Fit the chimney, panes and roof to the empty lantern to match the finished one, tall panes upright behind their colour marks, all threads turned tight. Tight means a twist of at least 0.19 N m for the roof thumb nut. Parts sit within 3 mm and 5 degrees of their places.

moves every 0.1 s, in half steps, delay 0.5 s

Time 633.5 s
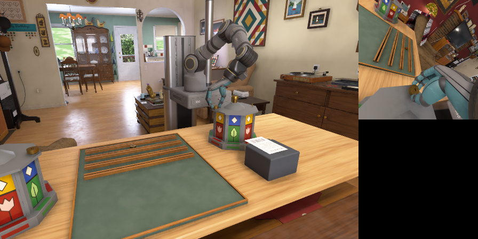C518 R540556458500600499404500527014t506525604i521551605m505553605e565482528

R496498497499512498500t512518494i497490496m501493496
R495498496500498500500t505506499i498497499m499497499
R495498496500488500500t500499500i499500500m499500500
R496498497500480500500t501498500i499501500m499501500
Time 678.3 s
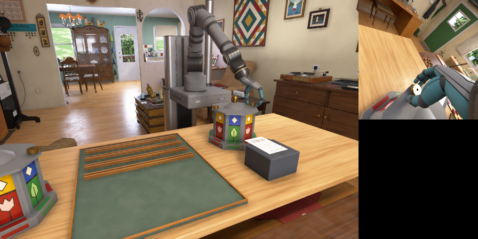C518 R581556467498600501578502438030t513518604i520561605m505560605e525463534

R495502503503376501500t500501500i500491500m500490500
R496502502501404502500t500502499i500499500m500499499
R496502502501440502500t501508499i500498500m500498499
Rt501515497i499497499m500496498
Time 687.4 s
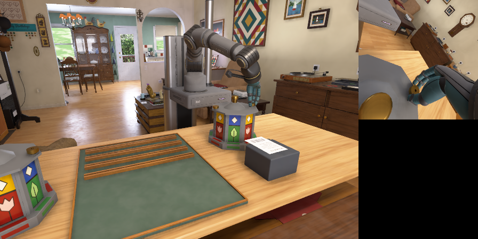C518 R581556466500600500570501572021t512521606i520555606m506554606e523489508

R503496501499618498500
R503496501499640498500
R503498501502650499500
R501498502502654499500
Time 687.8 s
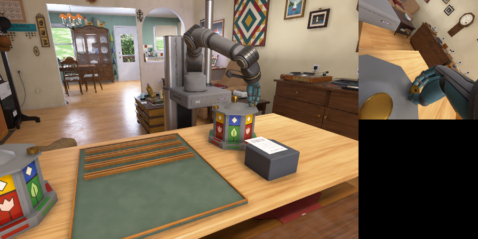C518 R581556466499600500571500570017t512522605i520552605m505553605e522488508

R500500500502652499500
R498498501500632500500
R498498501497610499500
R498498501497590499500
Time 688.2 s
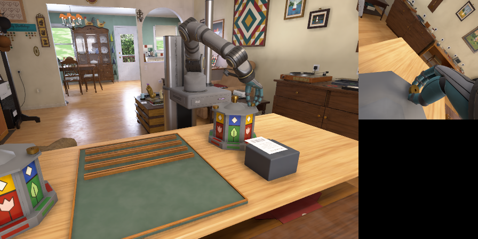C518 R581556466500600499596500527017t512522605i520551605m506552605e517478516

R498498501499580498500t507521494m499489496
R498498501499574498500
R498498501499568498500e583490552
R498498501499566498500t508519494i498493498m500489496
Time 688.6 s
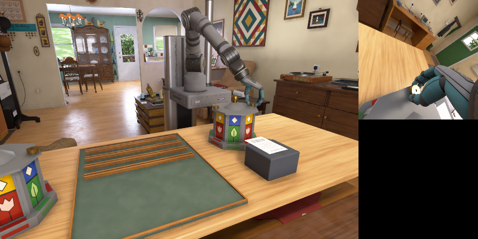C518 R581556466499600501587501452016t509523605i520550605m506553605e522465530

R498498501499564498500e577502546
R500498500500564500500
R498498501500566500500e577514541
R500498500498570501500i498491497
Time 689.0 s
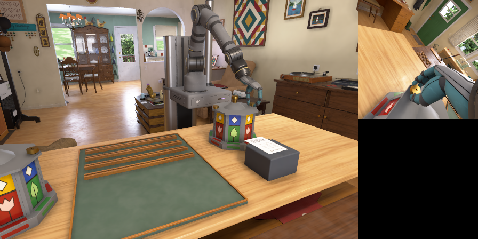C518 R581556466499600501558501418016t509524604i521551605m505554605e534461539

R498498501497560499500
hold
Rt507518494m499487495
hold
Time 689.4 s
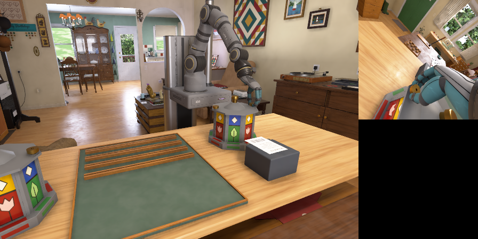C518 R581556466500600501528501404016t510525604i520552605m506555606e546460546

R498498501500504500500
R501498502
hold
hold
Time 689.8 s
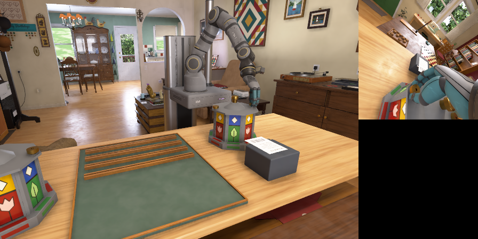C518 R581556466500600500498500400016t511525605i521552605m506555606e556463552

R501498502502512499500
R501498502501528497500e518508504
R498498501499552498500
R498498501499576498500
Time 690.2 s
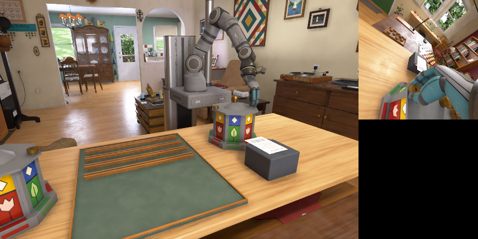C518 R580556466500600500494500400016t513524605i520553605m506554606e557464552

R498498501500582500500
R499498503500576500500
R499498503499554498500
R499498503499532498500
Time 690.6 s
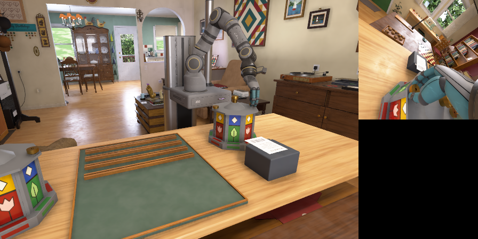C518 R580556466500600500490500401016t513524605i520553605m505554606e558464552

hold
Rt503518494i498490496
hold
hold
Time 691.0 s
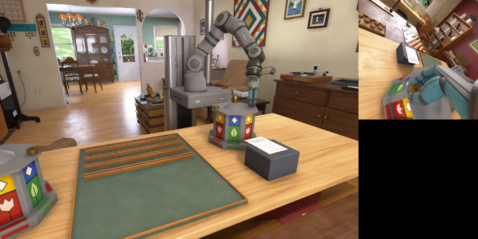C518 R580556466500600500454500411016t513524605i521553605m505553606e567469554

R498498501500514500500
R498498501500526500500
R496498502502546499500
R496498502502560499500
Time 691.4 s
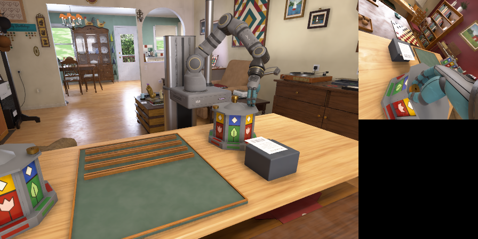C518 R580556466500600500442500418016t513524605i521553605m506554606e569471554

R496498500502562499500
R496498500500554500500
R496498502500536500500
hold
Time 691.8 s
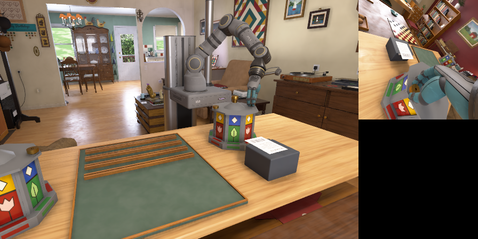C518 R580556466500600500437500423016t512524605i521553605m506554606e570472553

hold
hold
hold
Rt506514496i498492498m499492496
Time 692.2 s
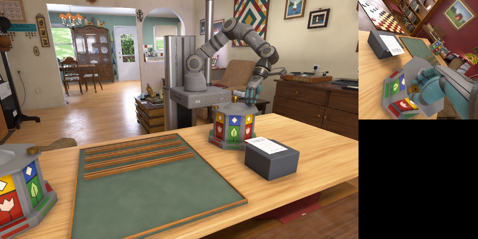C518 R580556466500600500417500444016t511524604i521553605m506553606e574477550

Rt502505499i499497499m500497499
Rt500499500i500501500m500501500
Rt500499500i500501500
Rt500498500i500502500m500502500
Rt500498500i500502500m500502500
Rt501495500i500506500m500507500
Ri499506500
Rt502497500i499504500
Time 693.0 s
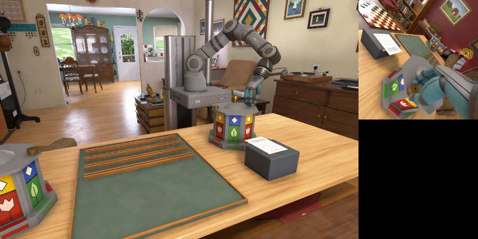C518 R580556466500600500414500449018t510523605i521554605m506553606e575479549

hold
hold
Rt501500500
hold
hold
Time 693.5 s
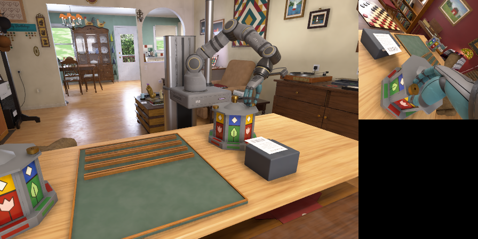C518 R580556466500600500414500449028t511519605i521559605m506559606e575479549

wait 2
R497500499499498498500
R497500499499484498500
R499498498500466500500
R499498498500442500500
R499498498500422500500t500504500i500498500m500496500
R499498498500420500500t500509500i500492500m500494500
R500498500500430500500t500506500i500490500m500494500
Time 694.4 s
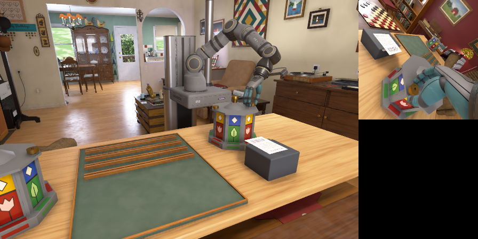C518 R580556466500600500414500449031t512518605i520561605m506561606e575479549

R500498500500454500500t500505500i500495500m500494500
Rt500502500i500499500
Rt500509498i499497499m499496498
Rt500515495i499493498m499494497
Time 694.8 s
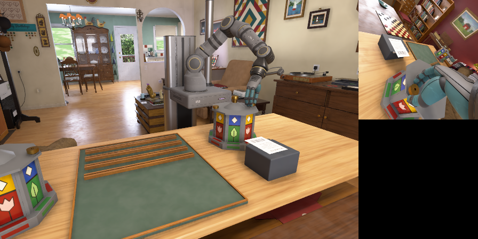C518 R580556466500600500433500426028t513519605i520560605m506559606e572474552

hold
Rt500515495i499492497m500493497
Rt500514496i498492498m500492497
hold
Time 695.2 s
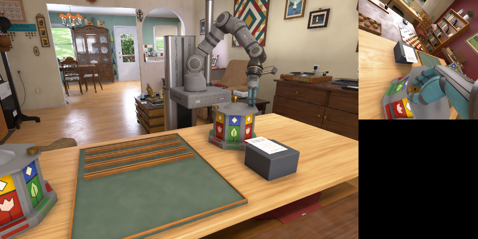C518 R580556466500600500453500412019t513522605i521555606m506555606e567469554

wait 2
R497498499500508500500t500517495i499491497m500492497
R498498501500516500500t500523492i499488496m499489496
R498500501500528500500t500523491m499489495
R498500501500538500500t501523491m499488495
R498498501500546500500
R500498500500550500500
R497498499500552500500
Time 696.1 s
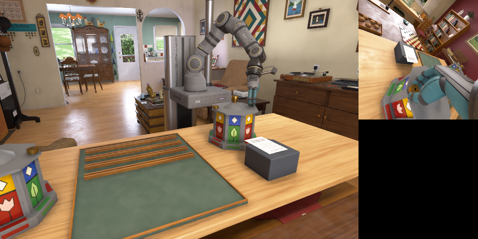C518 R580556466500600500453500412017t514524605i520554606m506554605e566469554

R497498499500552500500t504522492i496488496
R497498499500552500500t506525490i496487495m500487494
R496498500502552499500t508527488i496486494m500485493
R496498502502552499500t509529487i496485494m500484493
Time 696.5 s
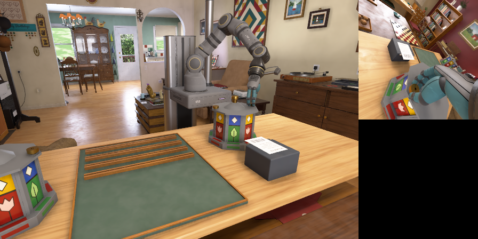C518 R580556466500600500439500421015t512526604i522553605m505554605e570472553

R496498502502552499500t510528488
R496498502500552500500i496486495m499485493
R496498502500550500500t511527489
R498500501500550500500t512526489i498486495m498487494
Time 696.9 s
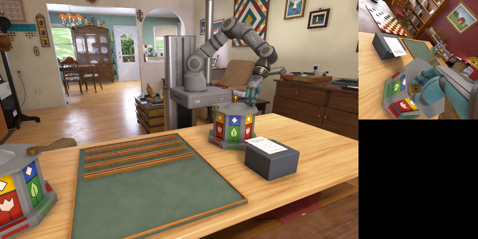C518 R581556466500600500420500440015t508526604i521552605m505554605e574477551

R498498501500552500500t513525490i498487495m498488494
R498498501500552500500t513524491i498488495m498489495
R499498498500552500500t514523491
R499498498502552499500t514522492i497489496
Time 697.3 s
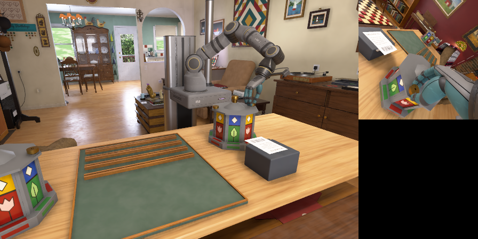C518 R580556466500600500407500464015t507526604i520553605m507553605e577482547

R499498498502550499500t515523491i497488496
R497498499500544500500
R497498499500536500500t516524490i498487495m498488495
R497498499500524500500
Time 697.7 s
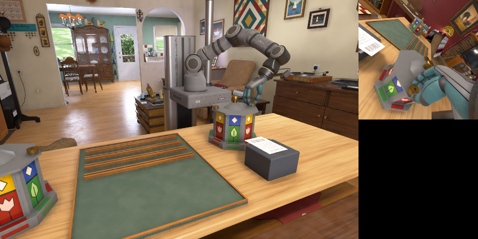C518 R580556466500600500401500490014t507526604i520552605m507553605e578487542

Rt512519494i498490497m499491497
R498498496499498498500t505506499i498497499m501498499
R498498496499488498500t500499500i499500500m501503500
R498498496499478498500t500498500i499501500m501503500
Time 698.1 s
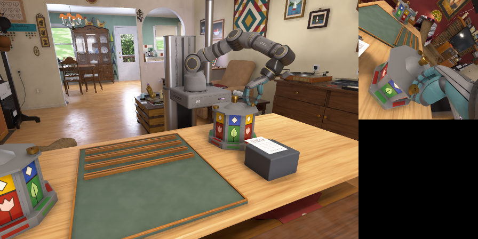C518 R580556466500600500401500516014t507526604i520553605m506553605e578491535

R498498496500476500500t501498500i499501500m501503500
R498496496500482500500t501497500i499502500m501503500
R497494499t502494500i499505500m500505500
R497486499t505494500
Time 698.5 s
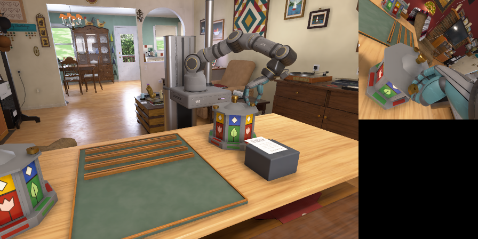C518 R580556466500600500403500525014t507526604i521553605m505552605e578493533

R498480501500498500500t505497500i500502499m499501500
R497474499t504495501i500505500m499504500
R499474498m499504500
R499480498
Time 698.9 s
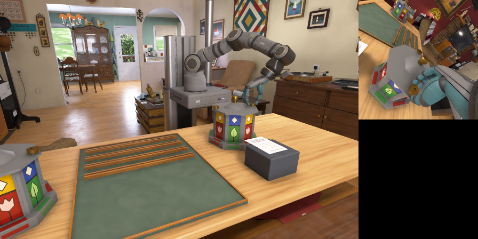C518 R580556466500600500401500515020t506523604i520555606m507556605e578491536

Rt501499500
hold
hold
hold
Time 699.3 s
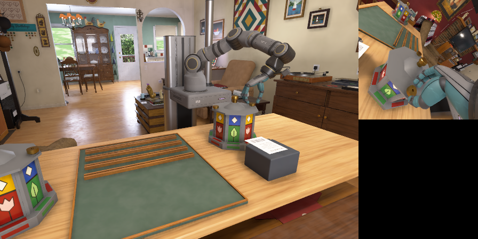C518 R580553466500600500401500513029t511518604i520560605m506560605e578490536

R497498499500496500500
R497498499500494500500
R498498501500486500500
R498500501500480500500
